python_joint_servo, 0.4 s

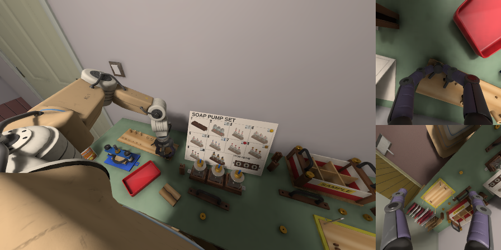R joints 158 46 -124 128 -78 44 104, 282 -314 356, 0 0 -100, 50 87 0, 126, tips 0 -74 146, 0 74 147. L joints 91 56 -122 103 -58 -8 88, 337 390 27, 0 0 -100, -68 73 0, 14, tips 0 15 145, 0 -16 146. Torso joints 464. Base. Head 38 42. Camera 90 51 621, 59 45 -67, 61 -79 0
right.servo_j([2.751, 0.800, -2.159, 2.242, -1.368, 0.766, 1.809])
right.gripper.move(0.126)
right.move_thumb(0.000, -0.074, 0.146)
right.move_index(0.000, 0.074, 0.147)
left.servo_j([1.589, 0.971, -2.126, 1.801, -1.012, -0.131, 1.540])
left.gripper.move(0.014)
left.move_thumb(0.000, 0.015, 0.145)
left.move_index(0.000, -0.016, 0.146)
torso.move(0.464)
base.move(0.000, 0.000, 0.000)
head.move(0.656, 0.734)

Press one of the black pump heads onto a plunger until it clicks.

left.servo_j([1.612, 0.981, -2.118, 1.824, -1.039, -0.125, 1.553])
left.gripper.move(0.000)
left.move_thumb(0.000, -0.015, 0.127)
left.move_index(0.000, 0.028, 0.117)
